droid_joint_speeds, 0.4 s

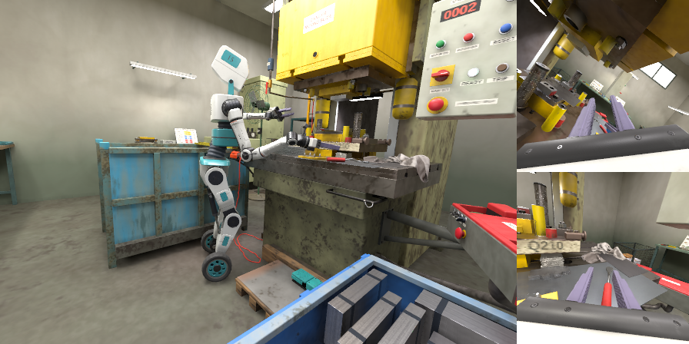R joints 17 8 44 98 -134 51 -46, 598 -535 856, 98 -13 -15, -14 -99 -2, 46. L joints 97 60 -95 101 20 22 -60, 586 95 1119, 48 -87 11, -65 -27 71, 36. Torso joints 373. Base. Camera -149 -1609 890, 27 95 -16, 96 -26 4

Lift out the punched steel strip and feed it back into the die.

[0.21, 0.33, -0.16, -0.10, 0.39, 0.63, 0.17, 0.73, 0.10, -0.21, -0.23, -0.44, -0.08, 0.81, 0.52, 0.72, 0.002, 0.000, 0.000, 0.000]
